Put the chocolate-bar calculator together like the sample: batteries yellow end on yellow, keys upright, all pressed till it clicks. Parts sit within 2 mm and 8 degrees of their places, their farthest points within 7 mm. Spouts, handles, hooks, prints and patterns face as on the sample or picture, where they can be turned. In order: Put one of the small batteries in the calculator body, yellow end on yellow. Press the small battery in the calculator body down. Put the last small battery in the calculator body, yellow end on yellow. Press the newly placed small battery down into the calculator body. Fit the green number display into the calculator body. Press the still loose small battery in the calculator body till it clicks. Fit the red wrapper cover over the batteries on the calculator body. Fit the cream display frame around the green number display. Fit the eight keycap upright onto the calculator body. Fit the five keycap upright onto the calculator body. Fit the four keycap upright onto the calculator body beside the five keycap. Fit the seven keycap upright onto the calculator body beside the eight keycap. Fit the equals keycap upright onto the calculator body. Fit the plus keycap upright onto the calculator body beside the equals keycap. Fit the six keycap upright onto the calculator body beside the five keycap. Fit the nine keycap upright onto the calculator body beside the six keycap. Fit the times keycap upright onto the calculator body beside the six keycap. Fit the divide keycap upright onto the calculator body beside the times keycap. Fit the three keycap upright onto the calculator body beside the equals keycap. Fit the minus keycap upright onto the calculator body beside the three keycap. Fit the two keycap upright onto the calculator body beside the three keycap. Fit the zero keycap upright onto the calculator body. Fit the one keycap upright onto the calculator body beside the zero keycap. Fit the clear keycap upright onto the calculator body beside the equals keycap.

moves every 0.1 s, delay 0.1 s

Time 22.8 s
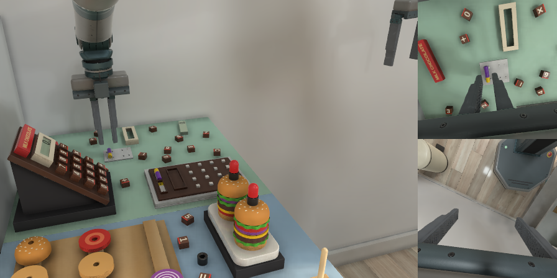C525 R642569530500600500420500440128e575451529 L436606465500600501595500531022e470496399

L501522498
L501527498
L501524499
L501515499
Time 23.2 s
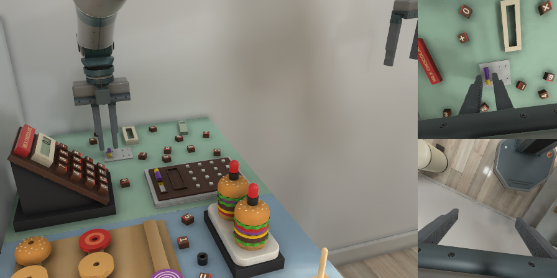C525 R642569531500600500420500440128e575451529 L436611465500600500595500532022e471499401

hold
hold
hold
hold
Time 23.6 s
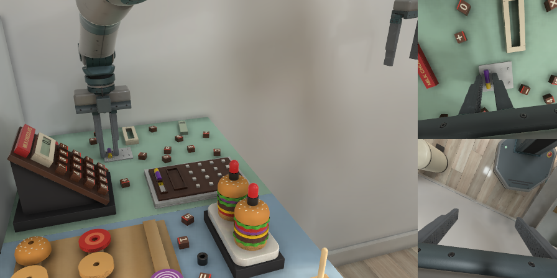C525 R642569531500600500420500440128e575451529 L436615465500600500595500532022e472501403

L501499499500500500478
hold
hold
L501499499
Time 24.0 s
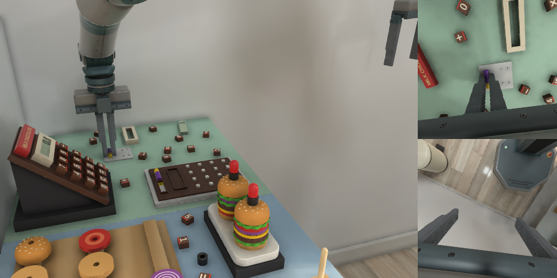C525 R642569531500600500420500440128e575451529 L436615465500600500595500532009e472501403

L501494499
L501486499
L503478498500507500500
L507474494500520500500
L513475488500534500500
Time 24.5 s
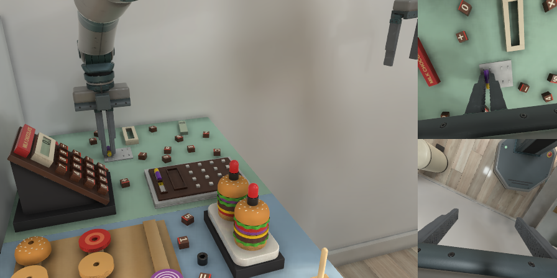C525 R642569531500600500420500440128e575451529 L435612465500600500595500531009e471499401

L518479481499545500500
L523483476499551499500
L525487473499554499500e495483473
L526490472500555499500e496483473
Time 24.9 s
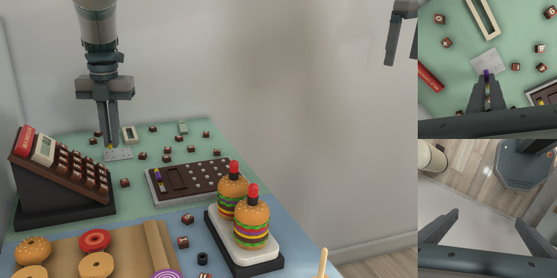C525 R642569530500600500420500440128e575451529 L440606460499600500599501490009e469494393

L527492471500556499500
L527493471500556499500
L527494471500556499500
L527496471499556499500
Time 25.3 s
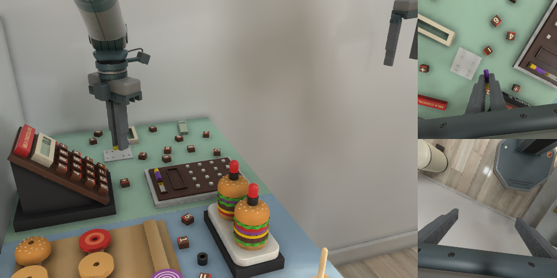C525 R642569531500600500420500440128e575451529 L448603452499600500576500435009e468488383

L527496471499555499500
L527497470500555500500
L527497470500555500500
L527498470500556500500
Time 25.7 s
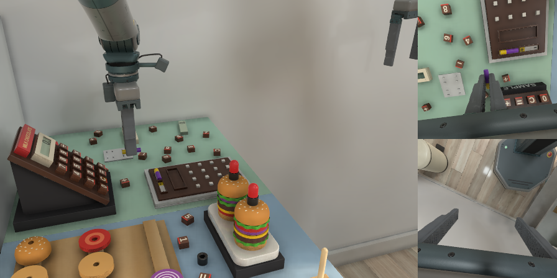C525 R642569530500600500420500440128e575451529 L456602443500600500525500403009e469485375

L527498470499556499500
L528499471499556499500
L527500471499556499500e502489484
L527502471500556499500e502490485
